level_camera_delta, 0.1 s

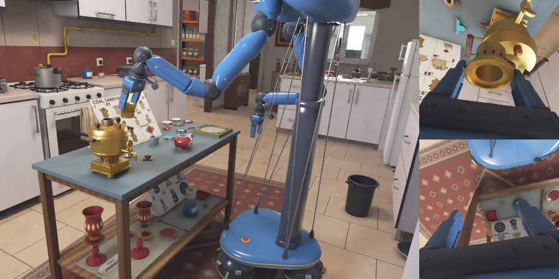R 314 529 1858, -4 100 3, -52 0 -86, 94. L -340 273 1326, -34 93 14, -36 1 -93, 75. Base. Camera 1330, 1 30 95, 100 -5 0

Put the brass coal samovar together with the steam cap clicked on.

R500500500500500500500 L455490484500496500489 B500500500
